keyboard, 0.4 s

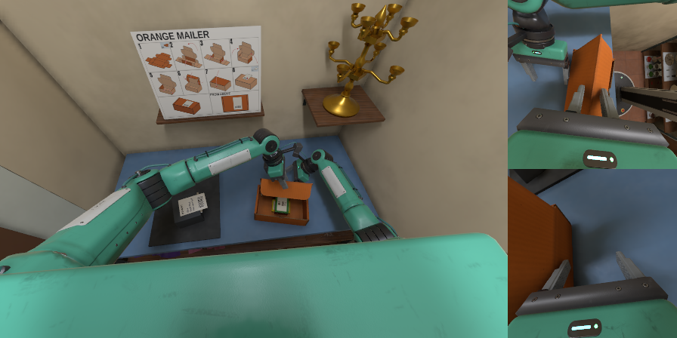R 151 796 479, -66 75 -3, 8 11 99, 90. L 121 642 375, 40 89 -21, -13 -17 -98, 31. Base. Head -5 56. Camera 1704, 0 83 56, 100 0 0

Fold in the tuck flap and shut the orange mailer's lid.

L> a5 f19 s33 i17 l3 x1
